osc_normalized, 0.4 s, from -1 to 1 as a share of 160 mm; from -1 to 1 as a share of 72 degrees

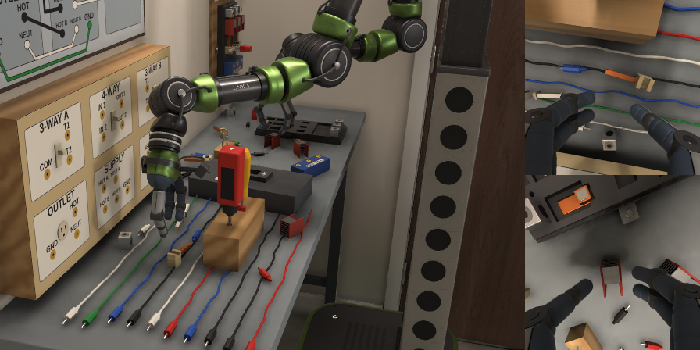R 365 -52 910, -3 0 -100, -96 29 3, 46, tips 0 -32 145, 12 31 147, -12 31 146. L 411 630 922, -2 -9 -100, -5 100 -9, 41, tips 0 29 146, 12 -28 146, -12 -28 147. Base. Camera -34 1703 1492, 22 -90 -38, -97 -25 4

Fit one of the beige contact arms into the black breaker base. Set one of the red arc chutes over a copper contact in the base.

[-0.002, 0.000, 0.001, 0.000, 0.000, 0.000, 0.27, 0.000, 0.000, 0.000, 0.000, 0.000, 0.000, 0.000, 0.000, 0.000, -0.094, 0.129, -0.090, 0.023, -0.018, -0.073, 0.35, 0.000, 0.000, 0.000, 0.000, 0.000, 0.000, 0.000, 0.000, 0.000, 0.000, 0.000, 0.000]
